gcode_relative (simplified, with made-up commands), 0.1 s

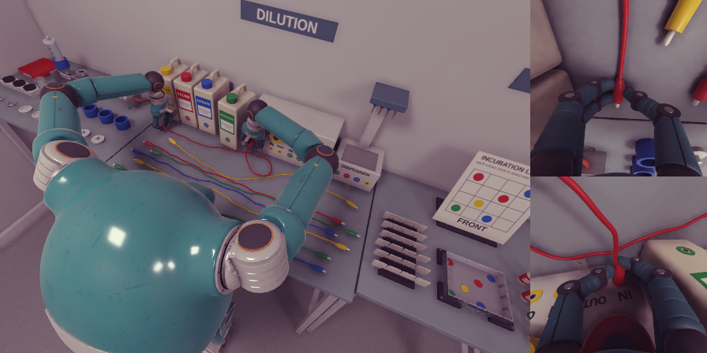R 568 28 49, 24 19 -95, -2 98 20, 4, tips 0 -13 144, 12 4 144, -12 13 146. L 520 433 17, 6 12 -99, -100 4 -6, 10, tips 0 14 145, 12 -13 146, -12 -13 146. Base. Camera -150 -293 784, 61 20 -76, 41 -91 8

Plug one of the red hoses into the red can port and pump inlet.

T1 G91 G1 X0.0 Y0.0 Z0.0 A0.0 B0.0 C0.0 S0.0
T2 G91 G1 X0.1 Y0.2 Z0.7 A0.0 B0.0 C0.0 S0.0
T2 M100 (thumb) 0.0 -1.7 -1.8
T2 M100 (index) 0.0 2.2 -1.2
T2 M100 (middle) 0.0 1.7 -1.2
